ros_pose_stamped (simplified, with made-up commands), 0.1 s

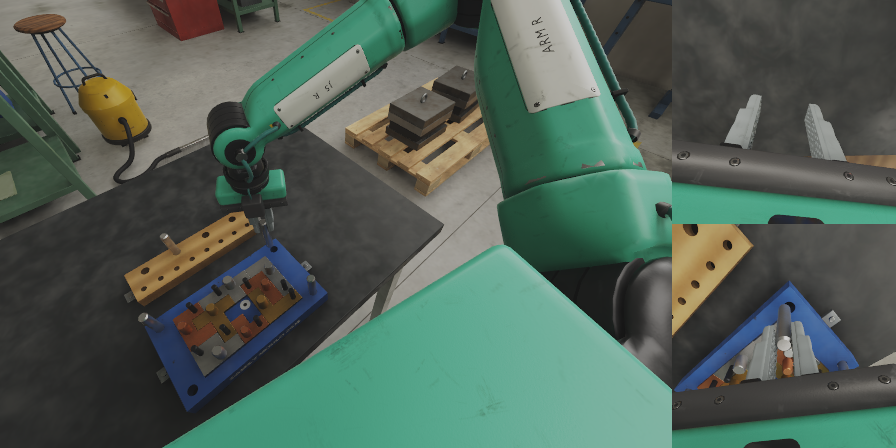R 488 -86 120, 1 1 -100, -34 -94 -1, 15. L 534 349 148, 1 0 -100, -100 0 -1, 45. Base. Camera 119 -37 571, 52 -31 -79, -50 -86 0
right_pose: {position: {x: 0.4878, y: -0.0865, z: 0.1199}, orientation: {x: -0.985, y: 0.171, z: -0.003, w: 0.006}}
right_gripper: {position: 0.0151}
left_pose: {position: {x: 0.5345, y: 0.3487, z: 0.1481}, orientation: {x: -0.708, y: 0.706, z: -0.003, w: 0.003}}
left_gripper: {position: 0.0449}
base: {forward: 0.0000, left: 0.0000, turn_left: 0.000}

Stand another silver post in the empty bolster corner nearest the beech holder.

right_pose: {position: {x: 0.4824, y: -0.0911, z: 0.1141}, orientation: {x: -0.985, y: 0.171, z: -0.001, w: 0.004}}
right_gripper: {position: 0.0001}
left_pose: {position: {x: 0.5346, y: 0.3486, z: 0.1480}, orientation: {x: -0.708, y: 0.706, z: -0.003, w: 0.004}}
base: {forward: 0.0000, left: 0.0000, turn_left: -0.001}
